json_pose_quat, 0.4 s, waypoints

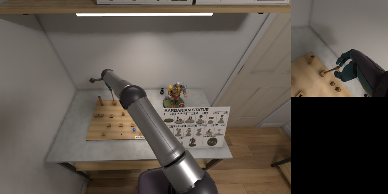R 731 398 209, 0 0 -100, 97 26 0, 22, tips 15 28 125, 24 65 126, 7 65 125, -10 40 67, -21 39 60. Base. Camera 22 154 899, 66 -2 -75, -3 -100 0
{"arm": {"position": [0.731, 0.398, 0.209], "rotation": [0.001, 0.610, 0.793, 0.001], "gripper": 0.022, "thumb": [0.015, 0.028, 0.125], "index": [0.024, 0.065, 0.126], "middle": [0.007, 0.065, 0.125], "ring": [-0.010, 0.040, 0.067], "little": [-0.021, 0.039, 0.060]}, "base": [0.000, 0.000, 0.000]}

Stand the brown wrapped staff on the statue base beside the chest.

{"arm": {"position": [0.731, 0.398, 0.206], "gripper": 0.014, "thumb": [0.015, 0.035, 0.125], "index": [0.024, 0.059, 0.126], "middle": [0.007, 0.060, 0.125], "ring": [-0.010, 0.041, 0.066]}}
